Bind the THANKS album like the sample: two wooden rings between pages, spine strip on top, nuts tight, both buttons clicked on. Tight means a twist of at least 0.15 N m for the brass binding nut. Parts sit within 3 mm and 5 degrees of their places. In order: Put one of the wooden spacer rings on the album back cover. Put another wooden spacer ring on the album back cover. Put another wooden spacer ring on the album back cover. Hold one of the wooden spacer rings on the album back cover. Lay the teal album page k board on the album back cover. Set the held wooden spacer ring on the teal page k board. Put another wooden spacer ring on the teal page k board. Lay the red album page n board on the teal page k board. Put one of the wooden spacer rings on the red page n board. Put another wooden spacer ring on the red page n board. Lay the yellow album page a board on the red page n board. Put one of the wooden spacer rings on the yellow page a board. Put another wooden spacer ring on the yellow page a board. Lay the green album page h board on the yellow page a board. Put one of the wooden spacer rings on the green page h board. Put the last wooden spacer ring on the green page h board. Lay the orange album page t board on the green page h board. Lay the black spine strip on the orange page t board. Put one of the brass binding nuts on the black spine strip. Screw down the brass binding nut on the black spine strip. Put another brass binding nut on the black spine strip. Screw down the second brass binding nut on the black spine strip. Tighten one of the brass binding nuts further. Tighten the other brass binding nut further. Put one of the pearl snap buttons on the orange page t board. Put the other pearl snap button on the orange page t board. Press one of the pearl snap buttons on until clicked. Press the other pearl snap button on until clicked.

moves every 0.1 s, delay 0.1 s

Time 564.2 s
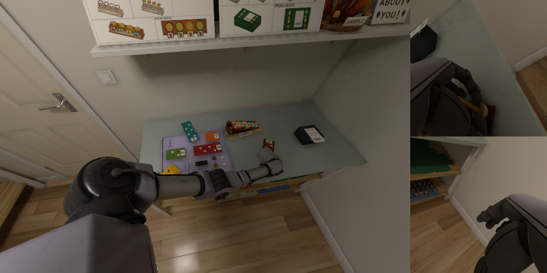C553 R588662189500600500583500555096t515488623i526605624m505606625r484606622l460602603e505651143 L600697334500600500405500469007t515470608i522440609m505455564r488458558l472461552e510626289 E565554

L500502500
hold
hold
Lt501497500
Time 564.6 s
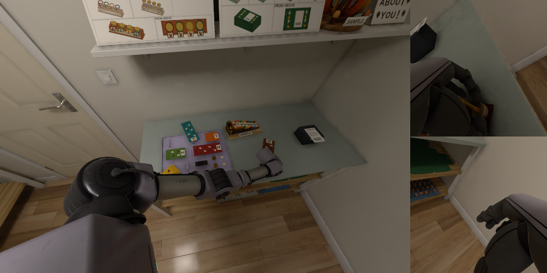C553 R588662189500600500583500555096t515488623i526605624m505606625r484606622l460602603e505651143 L600698334500600500405500469007t515470608i522440609m505455564r488458558l472461552e511625289 E565554

Lt500499500i500501500
Lt500501500i500499500
hold
Li500499500
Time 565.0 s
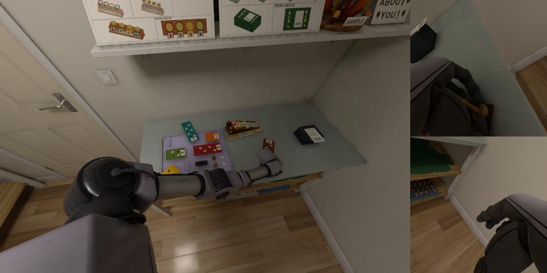C553 R588662189500600500583500555096t515488623i526605624m505606625r484606622l460602603e505651143 L600698334500600500405500469009t515471608i522439610m505455564r488458558l472461552e511625289 E565554

Lt500501500i500499500
Lt500503500i500497500
Lt500505500i500494500m500501503r500501502l500501502
Lt500503500m500501506r500501505l500501504
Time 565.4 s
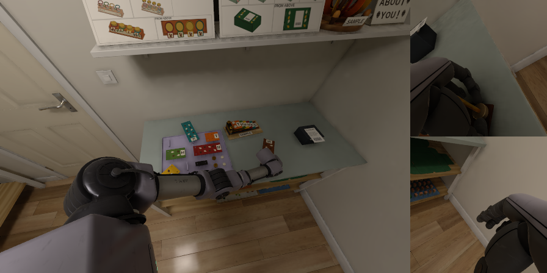C553 R588662189500600500583500555096t515488623i526605624m505606625r484606622l460602603e505651143 L600698334500600500405500469013t515474608i522435610m505456565r488458558l473461553e511625289 E565554

Lm500501507r500501506l500501505
Lm500500506r500501505l500501504
Lm500500504r500501504l500501503
L500498500
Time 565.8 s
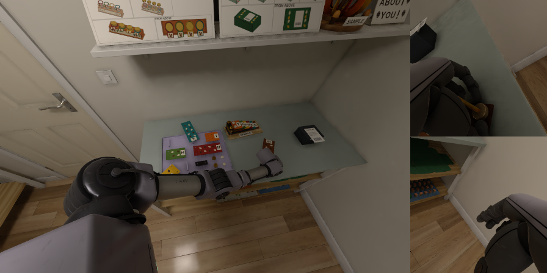C553 R588662189500600500583500555096t515488623i526605624m505606625r484606622l460602603e505651143 L600698334500600500405500469016t515475608i523432610m505457573r489460565l473462558e511625289 E565554

L500494500l500500501
L500487500
L500475500
L500462500
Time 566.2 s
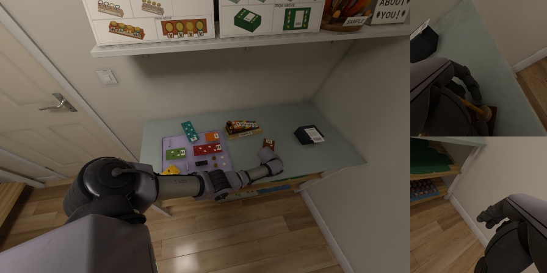C553 R588662189500600500583500555096t515488623i526605624m505606625r484606622l460602603e505651143 L600690334500600500405500469016t515475608i523432610m505457574r489460566l473462559e509628288 E565554

L500454500
L500451500
L500458500
L500468500
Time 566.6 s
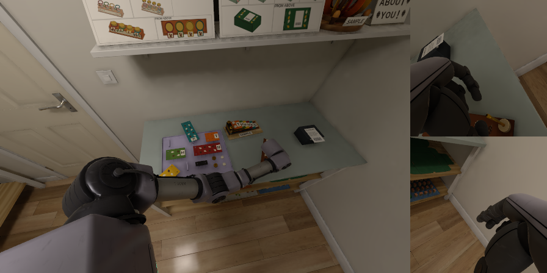C553 R588662189500600500583500555096t515488623i526605624m505606625r484606622l460602603e505651143 L600674334500600500405500469016t515475608i523432610m505457574r489460566l473462559e508629286 E565554

L500482500
hold
hold
hold
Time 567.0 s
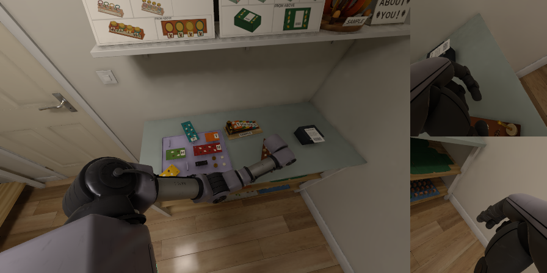C553 R588662189500600500583500555096t515488623i526605624m505606625r484606622l460602603e505651143 L600669334500600500405500469016t515475608i523432610m505457574r489460566l473462559e508629286 E565554

B503503500
B511513500
B522525500
B530534500
B531535501
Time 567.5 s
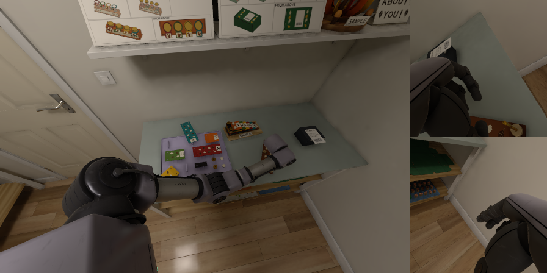C554 R588664202500600500583500555096t515488623i526605624m505606625r484606622l460602603e505653156 L600672348500600500405500469016t515475608i523432610m505457574r489460566l473462559e508631300 E565554

B527531501
B516518500
hold
hold
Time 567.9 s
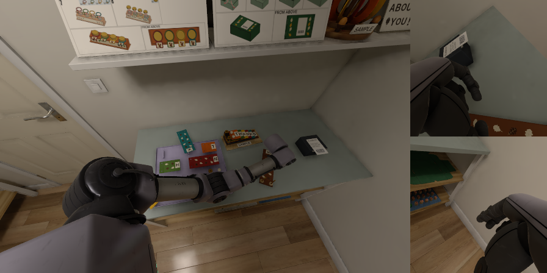C554 R588664191500600500584500554096t515488623i526605624m505606625r484606622l460602603e504653145 L601671337500600500405500470016t515475608i523432610m505457574r489460566l473462559e509631289 E565554

hold
hold
hold
hold
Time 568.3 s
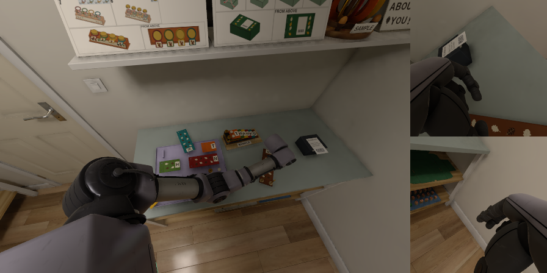C554 R588664190500600500584500555096t515488623i526605624m505606625r484606622l460602603e504653145 L601671335500600500405500470016t515475608i523432610m505457574r489460566l473462559e509631288 E565554

hold
L496511508500502500500
L493524517500504500500
L489536526500506500500
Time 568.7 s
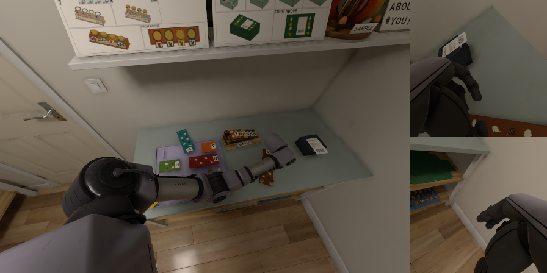C554 R588664190500600500584500555096t515488623i526605624m505606625r484606622l460602603e504653144 L600674337500600500404500472016t515475608i523432610m505457574r489460566l473462559e508631290 E565554

L488539529500507499500
L490535523500505499500
L492528515500503500500
L496516506
